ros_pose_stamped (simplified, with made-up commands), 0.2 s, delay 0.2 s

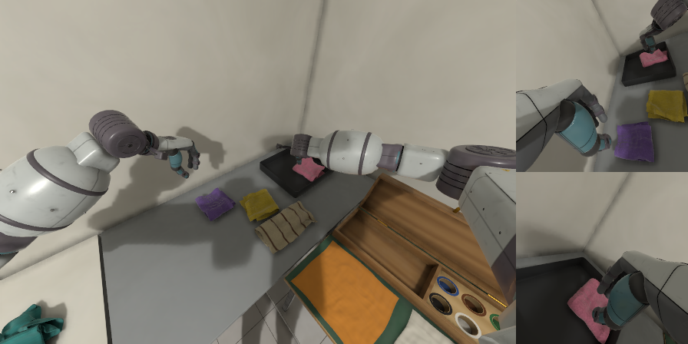R 832 -367 956, 21 -16 -96, 77 -58 26, 28, tips 22 34 153, 30 82 154, 6 83 154. L 659 148 1107, 8 -4 -100, -86 50 -9, 24, tips 21 -36 153, 30 -81 155, 6 -81 154. Base. Head -10 42. Camera 157 -14 1514, 73 -13 -67, -17 -98 0
right_pose: {position: {x: 0.8320, y: -0.3674, z: 0.9562}, orientation: {x: 0.888, y: 0.441, z: 0.061, w: 0.118}}
right_gripper: {position: 0.0283}
right_thumb: {thumb_x: 0.0216, thumb_y: 0.0337, thumb_z: 0.1530}
right_index: {index_x: 0.0297, index_y: 0.0820, index_z: 0.1543}
right_middle: {middle_x: 0.0055, middle_y: 0.0828, middle_z: 0.1542}
left_pose: {position: {x: 0.6589, y: 0.1479, z: 1.1065}, orientation: {x: -0.497, y: 0.867, z: -0.039, w: 0.025}}
left_gripper: {position: 0.0245}
left_thumb: {thumb_x: 0.0214, thumb_y: -0.0357, thumb_z: 0.1531}
left_index: {index_x: 0.0300, index_y: -0.0805, index_z: 0.1546}
left_middle: {middle_x: 0.0059, middle_y: -0.0806, middle_z: 0.1545}
base: {forward: 0.0000, left: 0.0000, turn_left: 0.000}
head: {pan: -0.175, tilt: 0.734}

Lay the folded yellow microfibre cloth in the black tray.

right_pose: {position: {x: 0.8312, y: -0.3656, z: 0.9572}, orientation: {x: 0.884, y: 0.449, z: 0.060, w: 0.115}}
right_gripper: {position: 0.0352}
right_thumb: {thumb_x: 0.0215, thumb_y: 0.0292, thumb_z: 0.1530}
right_index: {index_x: 0.0297, index_y: 0.0865, index_z: 0.1543}
right_middle: {middle_x: 0.0055, middle_y: 0.0868, middle_z: 0.1542}
left_pose: {position: {x: 0.6590, y: 0.1477, z: 1.1064}, orientation: {x: -0.497, y: 0.867, z: -0.039, w: 0.025}}
left_gripper: {position: 0.0242}
left_thumb: {thumb_x: 0.0217, thumb_y: -0.0350, thumb_z: 0.1529}
left_index: {index_x: 0.0300, index_y: -0.0803, index_z: 0.1546}
left_middle: {middle_x: 0.0059, middle_y: -0.0804, middle_z: 0.1544}
base: {forward: -0.0002, left: -0.0001, turn_left: 0.000}
head: {pan: -0.176, tilt: 0.735}
